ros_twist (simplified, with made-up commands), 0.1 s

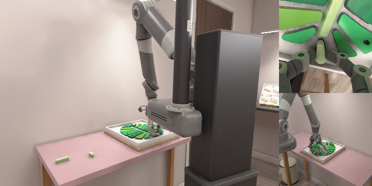R 371 -6 905, -10 -11 -99, 54 -84 4, 15, tips 0 -30 173, 30 127 155, 0 9 175, -30 127 155. Base. Camera -535 515 1259, 91 -41 -12, -41 -91 1

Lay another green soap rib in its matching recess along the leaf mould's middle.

twist: {linear: {x: -0.004, y: 0.007, z: -0.015}, angular: {x: 0.00, y: 0.00, z: 0.00}}
gripper: {position: 0.000}
thumb: {thumb_x: 0.000, thumb_y: 0.000, thumb_z: 0.000}
index: {index_x: 0.000, index_y: 0.000, index_z: 0.000}
middle: {middle_x: 0.000, middle_y: 0.000, middle_z: 0.000}
ring: {ring_x: 0.000, ring_y: 0.000, ring_z: 0.000}
cmd_vel: {linear: {x: 0.000, y: 0.000}, angular: {z: 0.00}}
